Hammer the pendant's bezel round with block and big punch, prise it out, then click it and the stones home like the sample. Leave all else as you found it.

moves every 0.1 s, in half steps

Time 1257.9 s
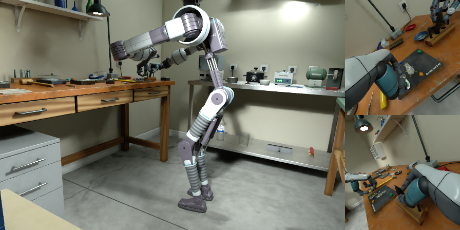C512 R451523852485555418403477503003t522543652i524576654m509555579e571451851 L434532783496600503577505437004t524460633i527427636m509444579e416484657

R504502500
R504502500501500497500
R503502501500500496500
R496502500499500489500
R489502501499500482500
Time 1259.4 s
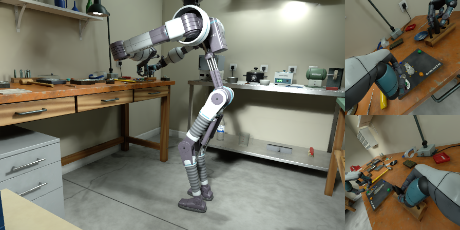C512 R448528852499557418400503503003t522543652i524576654m509555579e562448851 L434532783496600503577505437004t524460633i527427636m509444579e416484657

R500508500
R502506499
hold
hold
R500502500
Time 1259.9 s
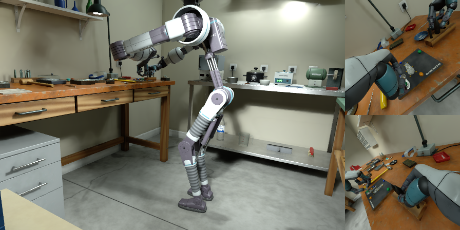C512 R448529852499557418400503503003t522543652i524576654m509555579e561449851 L434532783496600503577505437004t524460633i527427636m509444579e416484657

hold
hold
R500500500
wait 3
Rt505526490i504474489 L499502507
Rt502511497i501489497 L496506518t500494498i501506497
Rt500499500i501500500 L496510530
Ri500501500 L493512538t501493498i501507497
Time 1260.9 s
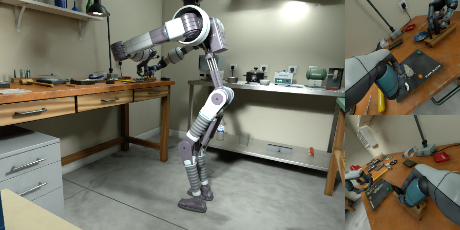C512 R448529852499557418400503503005t522541653i524577655m509555579e561449851 L434533787497600503577505437004t524460633i527427636m509444579e416485660

L492514536t501493497
Rt500500499i500501500 L494516531
R501496502t500498500i500502500 L496518518
R500492504t500496500i500504500 L498518508
R499482507 L498514501500500500500e501500502
